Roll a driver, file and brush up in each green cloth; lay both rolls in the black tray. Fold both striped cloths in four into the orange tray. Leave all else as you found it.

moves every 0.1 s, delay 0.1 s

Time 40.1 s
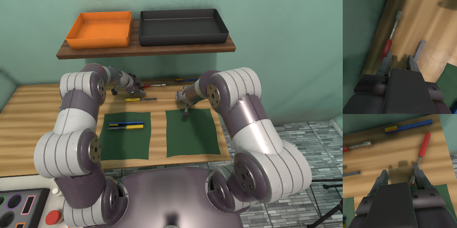C556 R518658385496577563600499507070e534560305 L460659398537583542530532410043e445572316 E494556

hold
hold
hold
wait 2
R501499500
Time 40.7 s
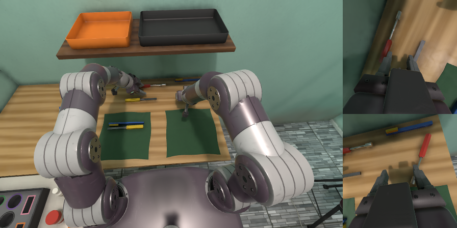C556 R518658385496577564600500507070e534561304 L460659398537583542530532410043e445572317 E494556

hold
hold
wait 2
Re500500501 L500498499e500502499
R500498499e500500500 Le501504498
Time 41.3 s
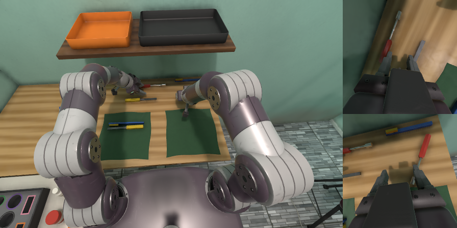C556 R518657385496577564600500507070e534561304 L460658398537583542529532410043e445572316 E494556

Re501501499 Le501505497
Re500501499 Le501504498
Re500501500 Le500503499
hold
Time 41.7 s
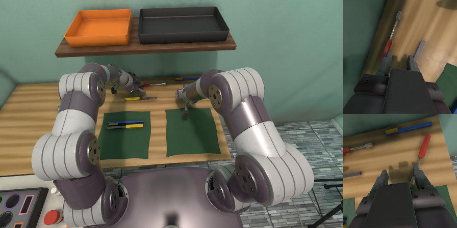C556 R518655385496577564600500507070e534559303 L460656398537583542530532410043e445572315 E494556

hold
hold
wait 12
R498498501500499501500
R494497503500498502500
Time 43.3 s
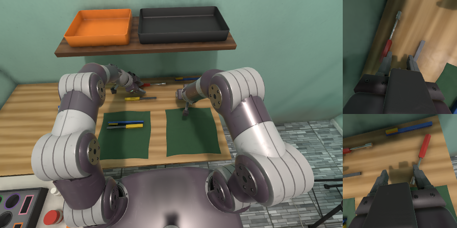C556 R518655386495577564600500508070e534559303 L460656398537583542530532410043e445572315 E494556

R490497506500497504500e499501505
R487496508499495505500e499501508
R486497508497494504500e499500510 Le500501501
R489499506495495503500
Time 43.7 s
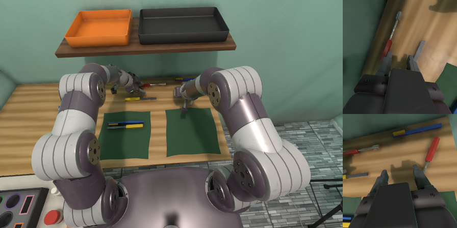C556 R513655389486578561599506514070e534560307 L460657398537583542530532410043e445572315 E494556

R494500505494496501500e500503509
R500501505493497499500
R508502504493499496500
R511501505495501495500e500500510
